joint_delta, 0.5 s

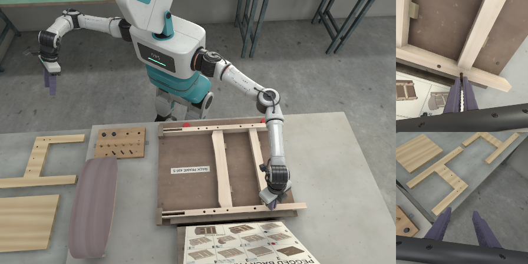R joints 93 76 -71 114 -106 93 55, 494 -419 1056, 47 -17 -87, -34 -94 0, 54. L joints 104 80 -112 54 -93 71 -140, 415 760 907, 14 26 -96, -90 43 -1, 6. Torso joints 343. Base. Camera 731 573 1911, -41 -25 -88, -51 86 0

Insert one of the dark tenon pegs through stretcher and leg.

R502496500499499504502500 L450489490479537456492494 B500500500
